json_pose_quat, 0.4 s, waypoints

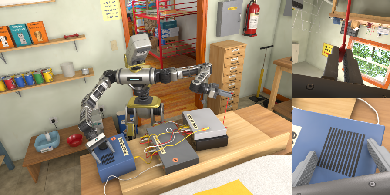R 657 -52 119, 34 60 -73, 86 -51 -3, 87. L 274 634 314, 7 97 -25, -100 7 1, 10. Base. Camera 1393 416 897, -86 -23 -47, -20 97 -10
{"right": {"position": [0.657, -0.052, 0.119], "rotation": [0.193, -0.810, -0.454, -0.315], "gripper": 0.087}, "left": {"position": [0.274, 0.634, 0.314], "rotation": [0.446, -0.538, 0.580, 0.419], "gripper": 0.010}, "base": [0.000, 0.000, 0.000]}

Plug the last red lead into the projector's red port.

{"right": {"position": [0.653, -0.054, 0.099], "rotation": [0.175, -0.812, -0.468, -0.303], "gripper": 0.088}, "left": {"position": [0.284, 0.625, 0.366], "rotation": [0.486, -0.500, 0.585, 0.415], "gripper": 0.000}}
